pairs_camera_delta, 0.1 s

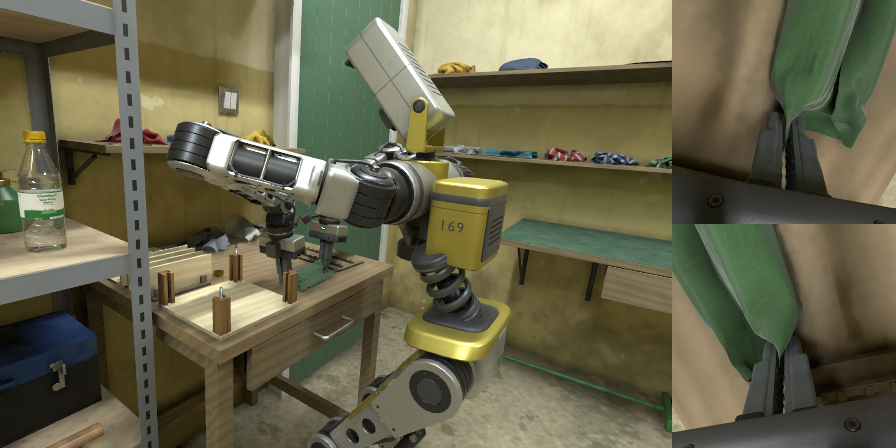R -35 117 1119, -12 99 9, -75 -15 65, 4. L -131 142 981, 5 95 32, 87 12 -49, 5. Base. Camera 1182, 6 -97 -22

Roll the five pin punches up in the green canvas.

R: position x=+1 y=-8 z=-2 rotation rx=-0.9 ry=-0.3 rz=-1.2 grip=-4 | L: position x=+0 y=-8 z=-1 rotation rx=-1.4 ry=+0.8 rz=-1.5 grip=+2 | base forward=+0 left=+0 turn_left=+0.0
